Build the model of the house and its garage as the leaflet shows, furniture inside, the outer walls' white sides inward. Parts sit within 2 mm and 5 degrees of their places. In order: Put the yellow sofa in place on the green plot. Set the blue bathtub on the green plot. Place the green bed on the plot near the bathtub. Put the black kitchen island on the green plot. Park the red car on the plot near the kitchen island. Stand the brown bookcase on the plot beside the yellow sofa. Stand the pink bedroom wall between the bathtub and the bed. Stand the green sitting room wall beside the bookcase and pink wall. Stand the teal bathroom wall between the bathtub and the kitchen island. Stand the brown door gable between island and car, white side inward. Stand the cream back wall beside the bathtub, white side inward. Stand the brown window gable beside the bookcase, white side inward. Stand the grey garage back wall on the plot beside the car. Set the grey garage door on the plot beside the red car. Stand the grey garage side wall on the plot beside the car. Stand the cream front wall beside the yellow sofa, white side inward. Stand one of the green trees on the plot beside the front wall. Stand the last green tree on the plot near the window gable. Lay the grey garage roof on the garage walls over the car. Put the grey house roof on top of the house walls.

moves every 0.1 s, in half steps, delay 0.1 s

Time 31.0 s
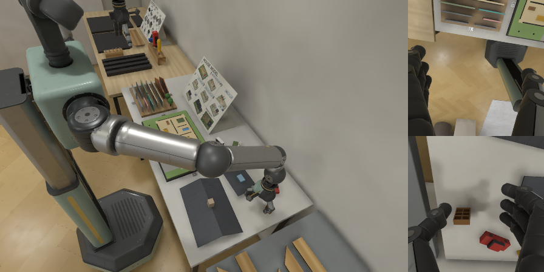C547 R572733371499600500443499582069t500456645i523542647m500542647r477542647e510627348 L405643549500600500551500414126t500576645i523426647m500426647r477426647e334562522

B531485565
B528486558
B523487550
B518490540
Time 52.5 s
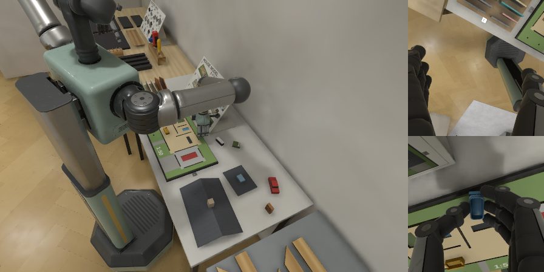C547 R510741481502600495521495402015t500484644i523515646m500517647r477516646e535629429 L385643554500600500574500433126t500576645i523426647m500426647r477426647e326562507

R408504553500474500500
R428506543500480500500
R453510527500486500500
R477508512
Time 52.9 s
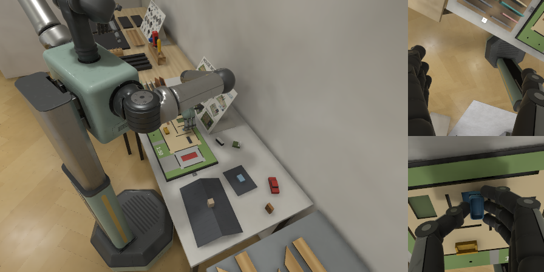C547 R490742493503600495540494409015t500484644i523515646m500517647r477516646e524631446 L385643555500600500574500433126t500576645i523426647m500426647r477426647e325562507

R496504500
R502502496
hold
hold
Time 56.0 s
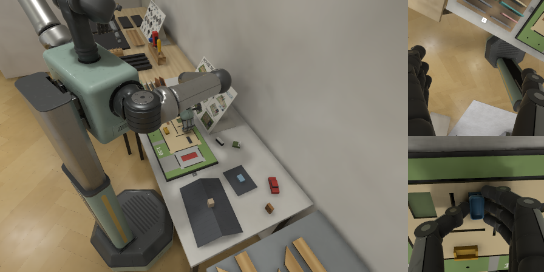C547 R488746495504600495548493413018t500483644i523516646m500518647r477517646e521633449 L385643554500600500574500433126t500576645i523426647m500426647r477426647e325562507

R501496497t500496500i500504500m500504500r500504500
R501492497t500489500i500510500m500507500r500508500
R501476497t500485500i500513500m500510500r500511500
R504462495502506499500t500486501i500513501m500511500r500513501
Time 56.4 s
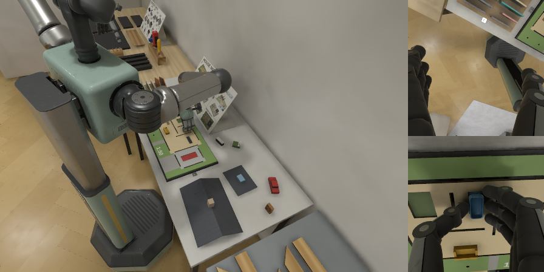C547 R488745495504600494548493413024t500480644i523520646m500522647r477521646e521633449 L385643554500600500574500433126t500576645i523426647m500426647r477426647e325562507

R521462484503522501500t500487501i500512501m500512500r500513501
R539470471501538502500t500488500i500512500m500512499r500513500
R557476462503552501500t500490500i500509500m500509500
R566482459503562501500i500506500m500506500
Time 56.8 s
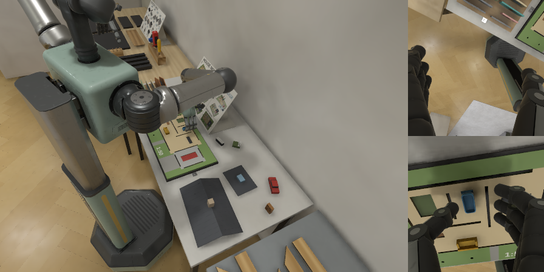C547 R492738492503600495534494406053t500465645i523535647m500535647r477535647e526629443 L385643554500600500574500433126t500576645i523426647m500426647r477426647e325562507

R568488455503568501500
R570492454503568501500e538500433
R570496454502568499500e533500432
R568496455503566498500e528504433
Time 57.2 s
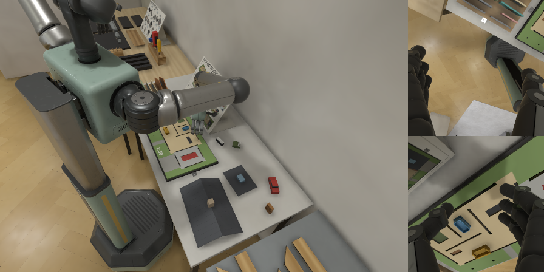C547 R507735483501600497485497401065t500458645i523540647m500540647r477540646e536629428 L385643554500600500574500433126t500576645i523426647m500426647r477426647e325562507

R569500456503566498500e524506433
R572502460503566498500e519506441
R575502462502568499500
R576502467502568499500
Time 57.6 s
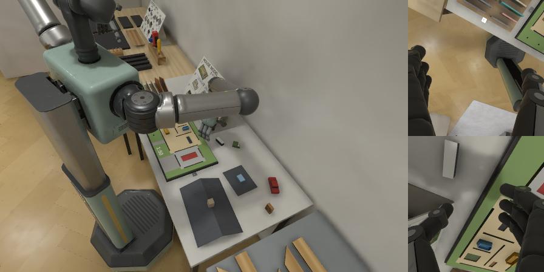C547 R521735475501600499443499418065t500458645i523540647m500541647r477541646e542630413 L385643554500600500574500433126t500576645i523426647m500426647r477426647e325562507

R577502475503566498500
R578506482501566497500
R577508492501566497500
R578508500501568497500
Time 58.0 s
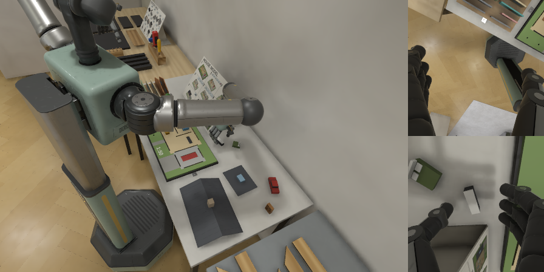C547 R540736468502600500407501462065t500458645i523540647m500541647r477541646e544632403 L385643554500600501574500433126t500576645i523426647m500426647r477426647e326563507

R574510508501564497500
R567512510501560497500e494510528
R554514506501548497500
R534514505501532497500
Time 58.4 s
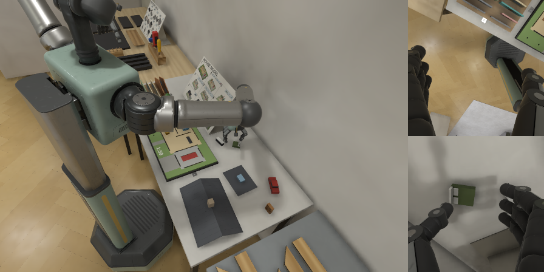C547 R557739470503600499401503511065t500458645i523540647m500541647r477541646e543635406 L385643554500600501574500433126t500576645i523426647m500426647r477426647e326562507

R517512501
R504504500501504497500
hold
hold
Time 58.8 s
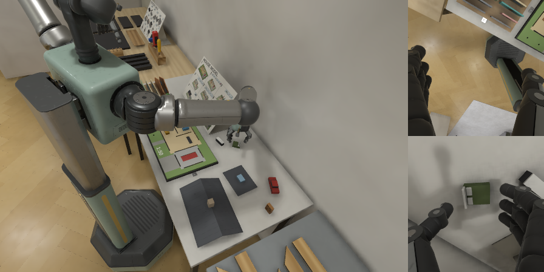C547 R562742471504600498404505526065t500458645i523540647m500541647r477541646e542637408 L385643554500600500574500433126t500576645i523426647m500426647r477426647e325562507

hold
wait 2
R497500499
hold
hold
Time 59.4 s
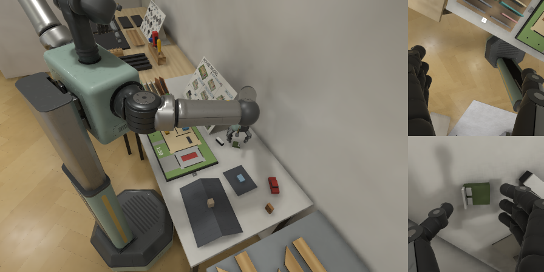C547 R561742471505600498404505526065t500458645i523540647m500541647r477541646e542637408 L385643554500600500574500433126t500576645i523426647m500426647r477426647e325562507

hold
R498508497499500503500t500504500i500497500m500497500r500496500
R500520496t500507500i500493500m500493500r500493500
R501528497t500510500i500490500m500490500r500490500
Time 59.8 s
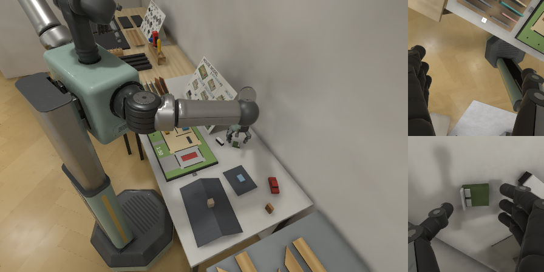C547 R561743471503600498404504526063t500459645i523539647m500540647r477539646e542637409 L385643554500600501574500433126t500576645i523426647m500426647r477426647e325562507

R501528497t500512500i500488500m500488500r500489500
R498524497t500512500i500488500m500488500r500488500
R499514498t500506500i500497500m500496500r500496500
R499506498t500504499i500498499m500498499r500499500
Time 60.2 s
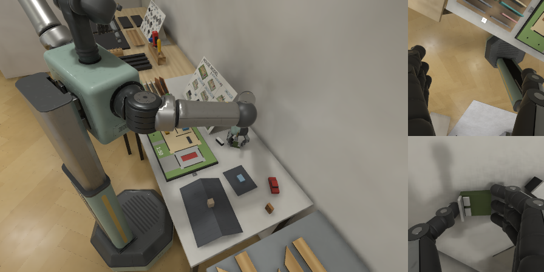C547 R561749470503600498404504526041t500470645i523526647m500528647r477527647e541641410 L385643554500600500574500433126t500576645i523426647m500426647r477426647e325562507

Rt500509497i500497499m500495498r500498499
Rt500513496i500494498m500493498r500495498
Ri500495499
Rt500513497i500494499m500491499r500494499
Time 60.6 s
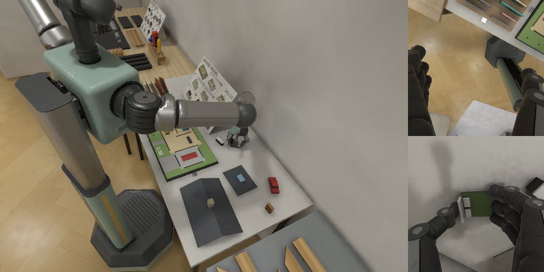C547 R561750470503600498404504526039t500471644i523526646m500528646r477527646e541641410 L385643554500600500574500433126t500576645i523426647m500426647r477426647e325562507

R499496498t500512497
R496482498i500495499
R488464500m500491498
R457456503
R424458507500498500500
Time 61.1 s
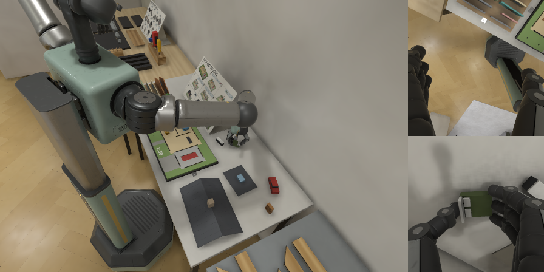C547 R560746470503600498404504526039t500472644i523525646m500529647r477527646e542639409 L385643554500600500574500433126t500576645i523426647m500426647r477426647e325562507

R399466516500494500500
R387474526501490502500e495494527
R381480537499486503500e489494547
R382484546498484501500
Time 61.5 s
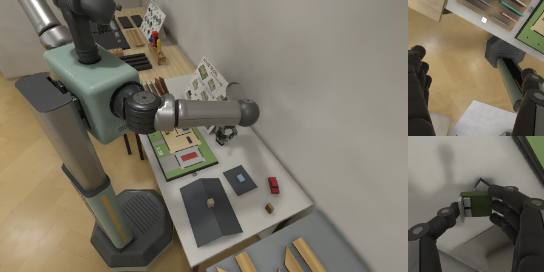C547 R540739474503600499403504522039t500472644i523525646m500528647r477527646e542637409 L385643554500600501574500433126t500576645i523426647m500426647r477426647e325562507

R387490550498480501500e475492577
R385492551501476502500e471482582
R386492552501472502500
R389496553499468503500
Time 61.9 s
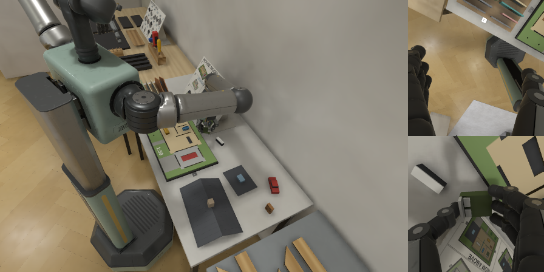C547 R514736485503600499400503507039t500472644i523525646m500528647r477527646e537634425 L385643554500600500574500433126t500576645i523426647m500426647r477426647e326562507

R389500560500464504500
R395506561500462504500
R406510568501458502500
R424516571501458502500
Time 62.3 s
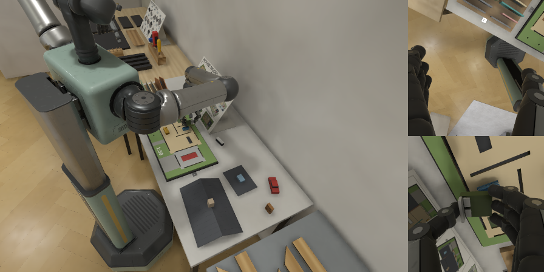C547 R490737499501600499402501480039t500472644i523525646m500528647r477527646e526636443 L385643554500600501574500433126t500576645i523426647m500426647r477426647e326562507

R450522560501468502500
R476526541503480501500e457508537
R495518518503490501500
R501506502
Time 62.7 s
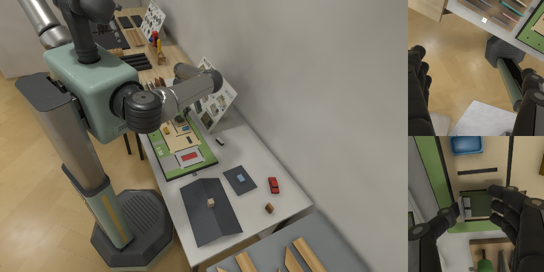C547 R478742512501600499410500457039t500472644i523525646m500528647r477527646e512638456 L385643555500600500574500433126t500576645i523426647m500426647r477426647e326562507

R502502496
hold
hold
hold
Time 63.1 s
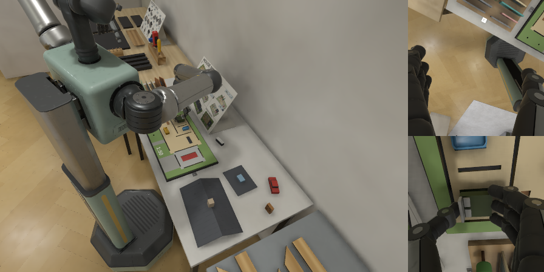C547 R478743512500600500410500456039t500472644i523525646m500528647r477527646e512639456 L385643554500600500574500433126t500576645i523426647m500426647r477426647e326562507

hold
R501498497501500497500
R503498498501498497500
R503502498
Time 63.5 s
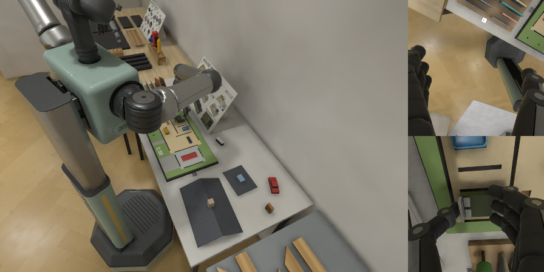C547 R478743513501600500410501456039t500472644i523525646m500528647r477527646e512639456 L385643554500600500574500433126t500576645i523426647m500426647r477426647e325562507

R502508499
R499510498
R501510497502500499500
R501508497
